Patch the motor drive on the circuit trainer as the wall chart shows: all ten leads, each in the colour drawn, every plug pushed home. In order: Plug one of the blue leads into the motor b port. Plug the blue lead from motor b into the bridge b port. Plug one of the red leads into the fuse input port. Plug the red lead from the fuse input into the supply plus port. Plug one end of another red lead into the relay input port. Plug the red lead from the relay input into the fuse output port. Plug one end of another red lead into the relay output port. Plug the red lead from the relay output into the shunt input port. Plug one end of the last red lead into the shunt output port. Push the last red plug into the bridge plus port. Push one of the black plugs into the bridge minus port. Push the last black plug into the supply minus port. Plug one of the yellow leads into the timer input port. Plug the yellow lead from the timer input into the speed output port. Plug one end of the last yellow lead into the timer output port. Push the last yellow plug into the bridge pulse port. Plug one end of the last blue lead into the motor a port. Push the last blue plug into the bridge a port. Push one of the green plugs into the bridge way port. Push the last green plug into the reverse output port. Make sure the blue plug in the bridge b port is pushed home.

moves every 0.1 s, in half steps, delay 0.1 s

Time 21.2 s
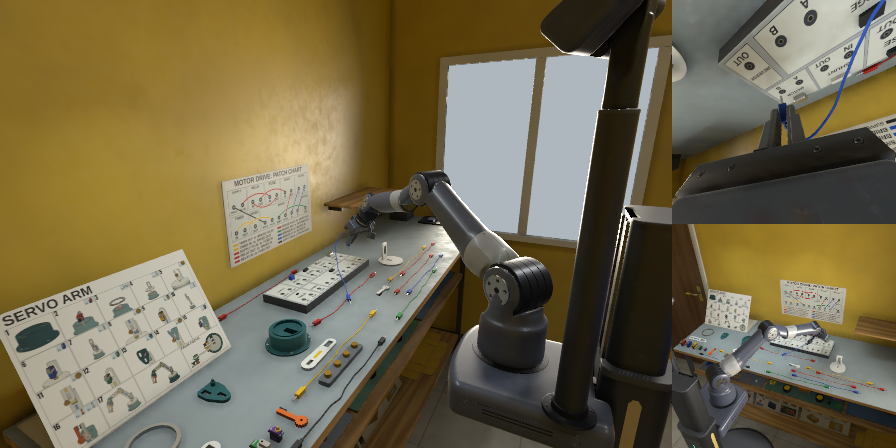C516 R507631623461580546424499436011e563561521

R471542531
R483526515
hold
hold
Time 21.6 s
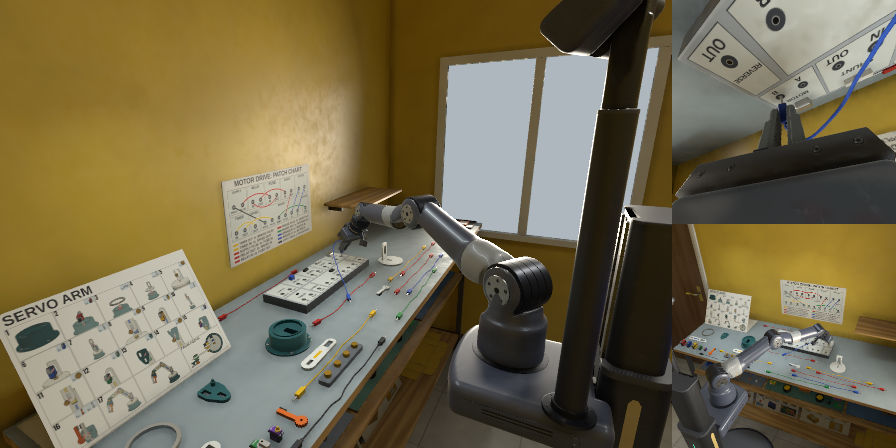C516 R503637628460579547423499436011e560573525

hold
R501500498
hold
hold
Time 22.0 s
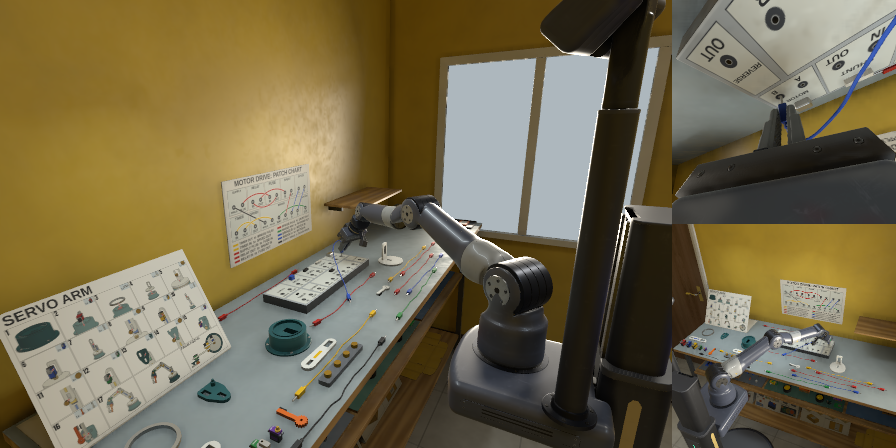C516 R503637628460579547423499436011e560573525

R499498497
hold
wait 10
R501498503501500498500
R501500506
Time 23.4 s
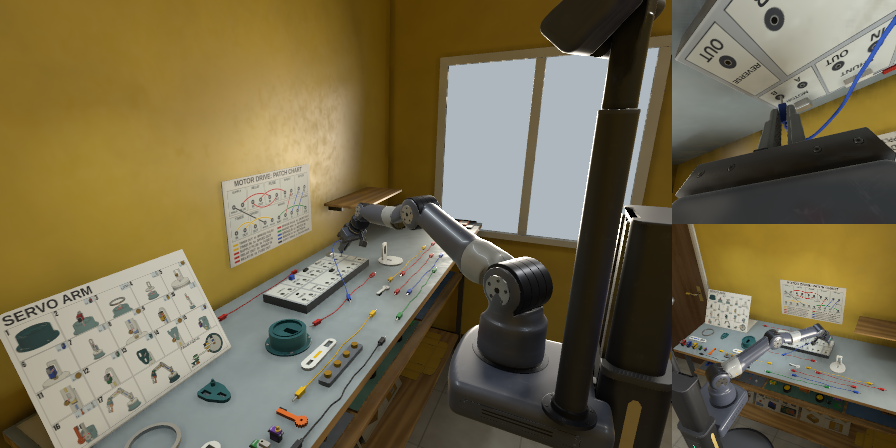C516 R503637628461579547423500436011e560574525

R500502504
R499500502
R497502501
R498504499
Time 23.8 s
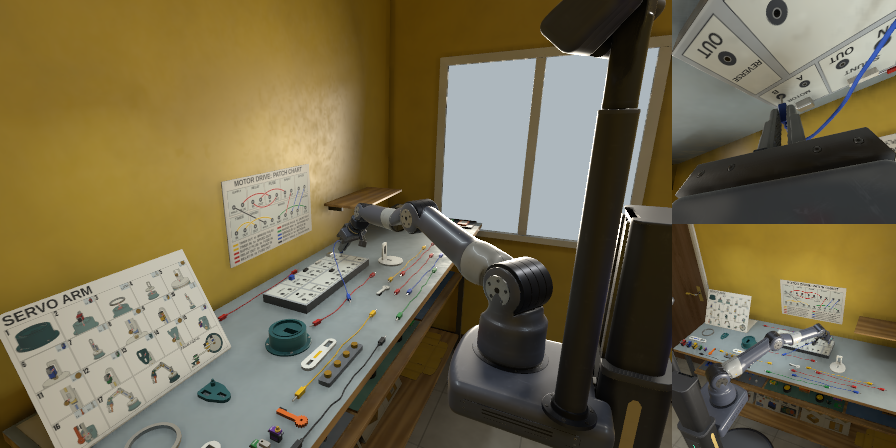C516 R503638629461579547423500436011e560577526

R501504498
R502506497
R502510497
R503512495
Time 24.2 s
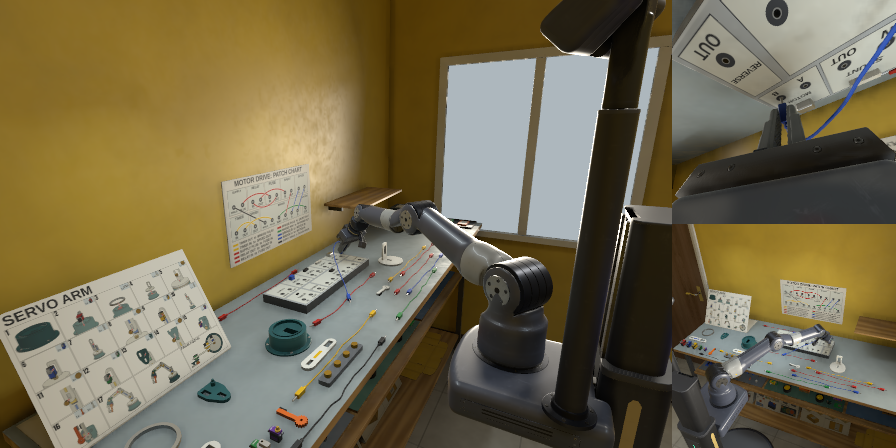C516 R503639629461579547423501436011e560577526

R503514495
R502518497
R503514495
R503518495
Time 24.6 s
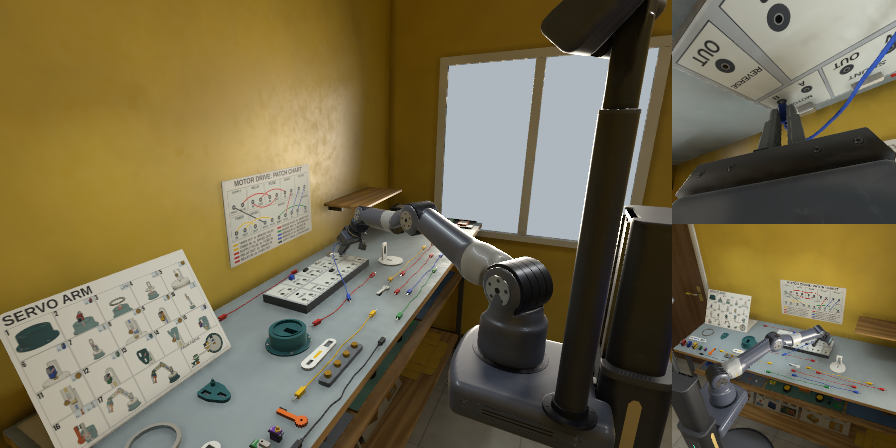C516 R503641629460578548423500436011e560578526

R503522495
R502526497
R502530497
R503528495
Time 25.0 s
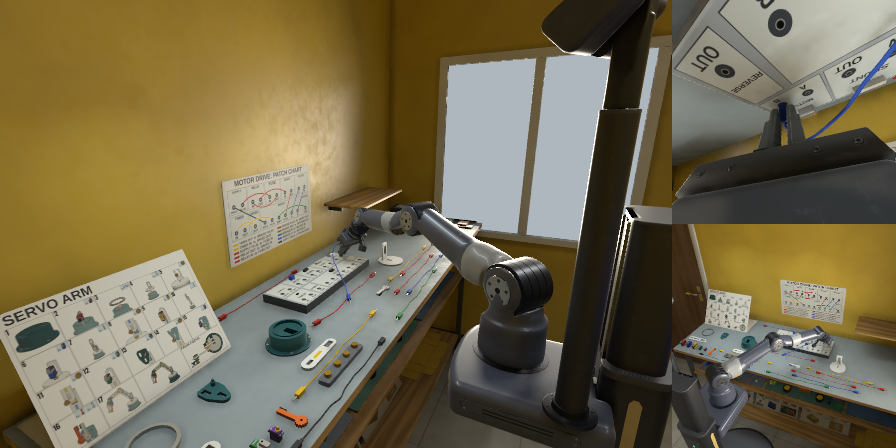C516 R503642629460578548423500436011e560579526

R503532495
R503536495
hold
R501502498497500498500
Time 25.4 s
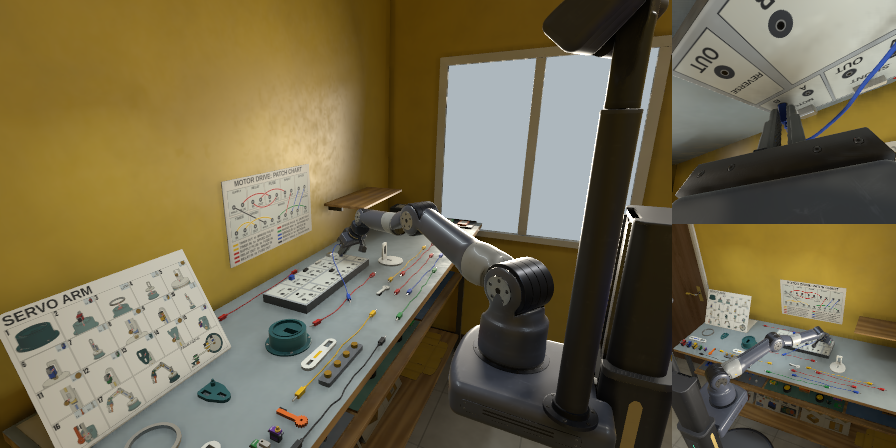C516 R503642629459577549423501436011e560578526

hold
hold
hold
hold
hold
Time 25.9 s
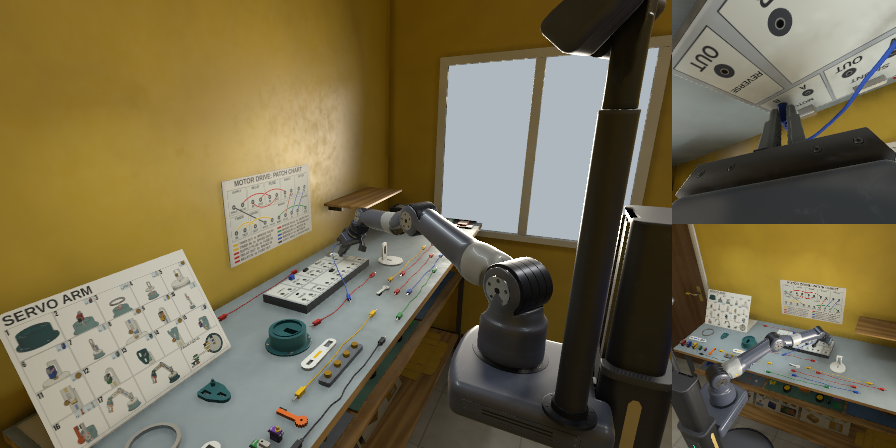C516 R503642629460578548423500436011e560578526

R503502495498500499510
R503502495497500498506
hold
hold
R505490492498500499513
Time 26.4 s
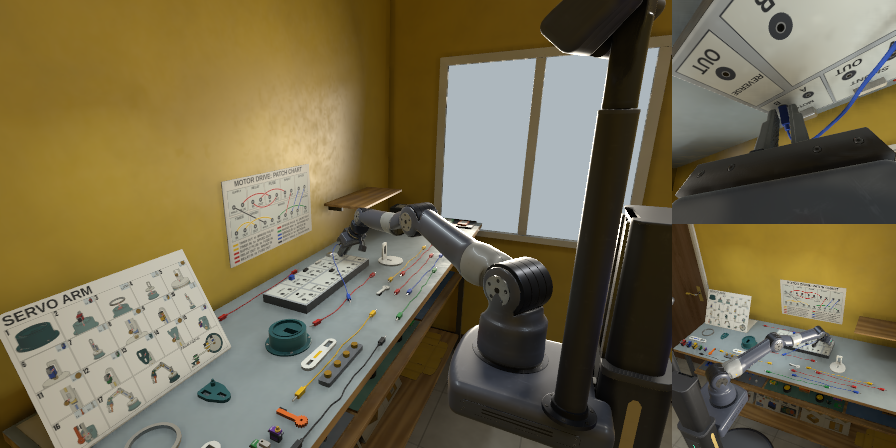C516 R503643629461579547423500436017e560579526

R517474477496502495500
R527458458489508491500
R532446435479514484500
R534448413469518478500
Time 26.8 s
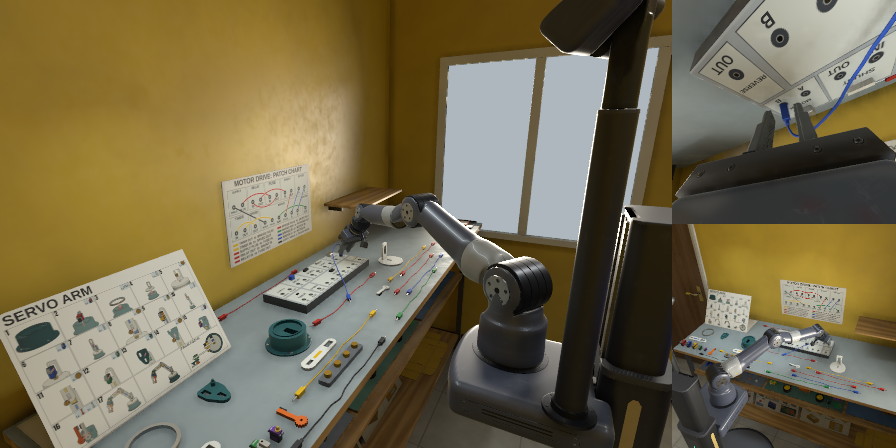C516 R507636622467584543421500439030e560564522

R534450394462522474500
R533458384458524473500
R530464377455524474500
R529472383457522478500
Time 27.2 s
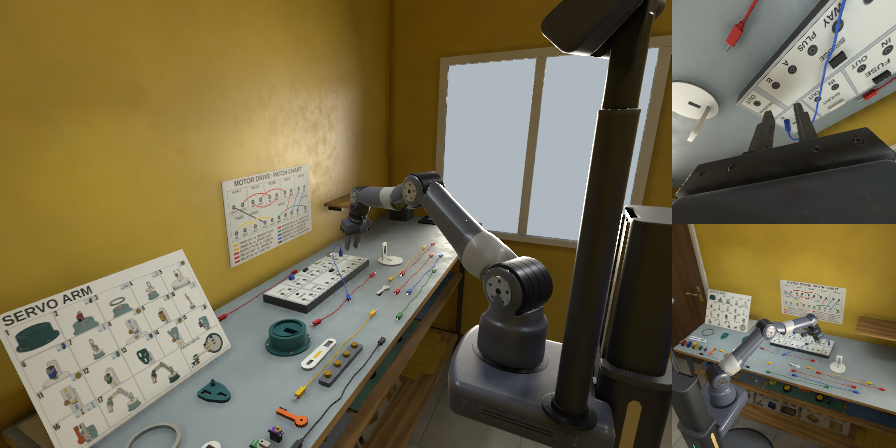C516 R514627599489597521412500453030e559551514

R522480398461518483500
R514488426471514486500
R506494464
hold
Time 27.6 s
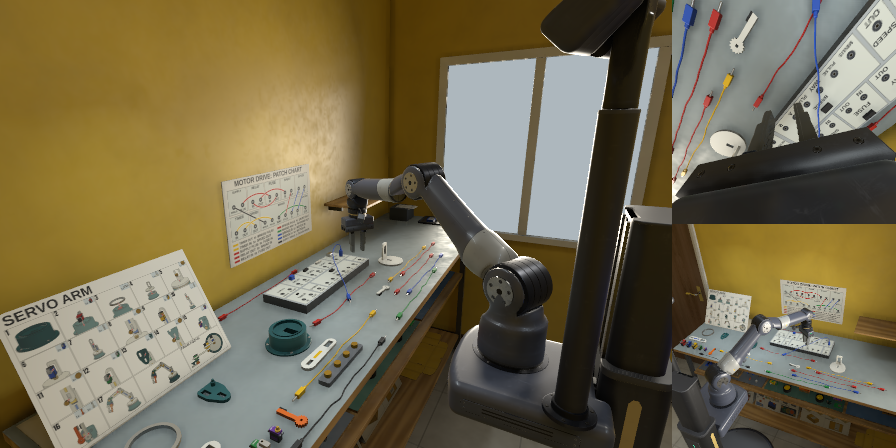C516 R517623582501600499407500464030e558547511

hold
hold
hold
hold
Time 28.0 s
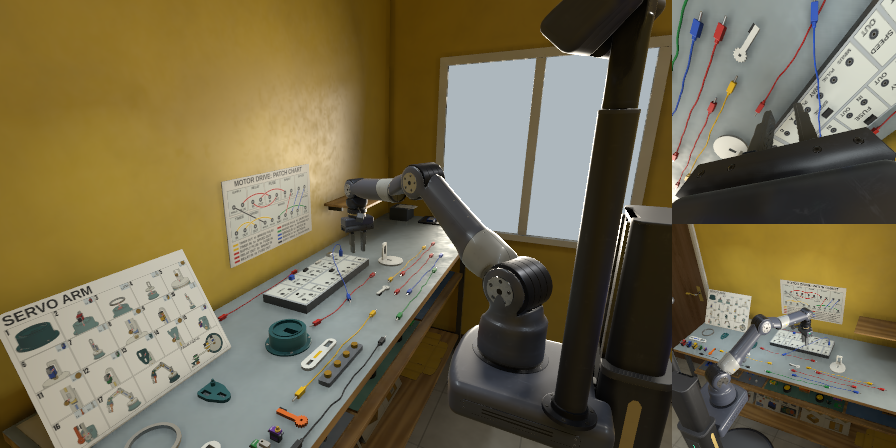C516 R518623581502600497407501464030e558547511

B506496500
B518488500
R499502502 B531479500
B540473500
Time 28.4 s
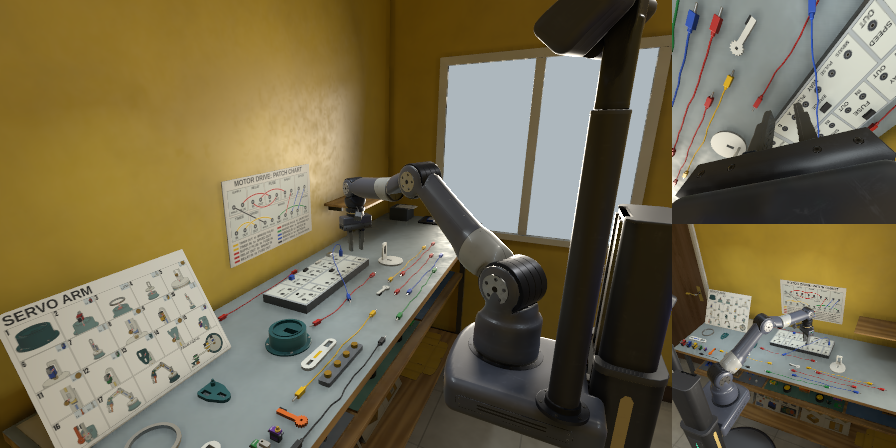C516 R514623588501600498407500464030e554547519

B543471500
B543471500
B537475500
B527482500
